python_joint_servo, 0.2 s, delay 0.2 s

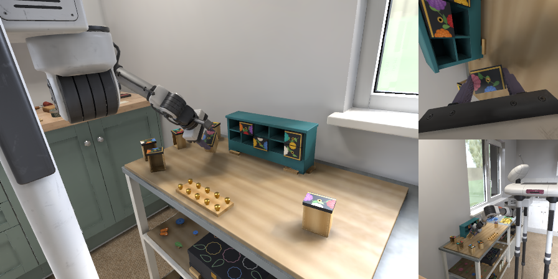R joints -83 109 119 140 -27 -46 -16, 662 125 105, 67 5 -74, -70 -27 -66, 59. Torso joints 650. Base. Camera 99 -490 427, 63 69 -36, 71 -70 -8
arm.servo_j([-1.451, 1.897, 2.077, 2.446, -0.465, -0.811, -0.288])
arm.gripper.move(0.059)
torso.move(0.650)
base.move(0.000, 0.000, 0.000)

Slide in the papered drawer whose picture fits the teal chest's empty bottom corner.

arm.servo_j([-1.419, 1.871, 2.208, 2.475, -0.068, -0.862, 0.028])
arm.gripper.move(0.044)
